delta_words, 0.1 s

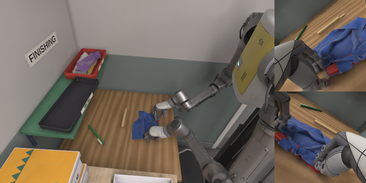R 178 866 696, -12 98 -13, -99 -11 9, 0, tips 18 49 133, 25 57 136, 6 52 134, -11 51 131. L 134 866 542, -5 100 8, 97 7 -22, 25, tips 15 -30 134, 25 -71 135, 6 -71 135, -11 -71 131. Base. Camera 885, 3 66 75, 100 -4 0

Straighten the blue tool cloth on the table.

R right 0t502517492i497487494m500497498r500500500 L right 2 away 10 close 1t499500500i500500501m500500500r500500500
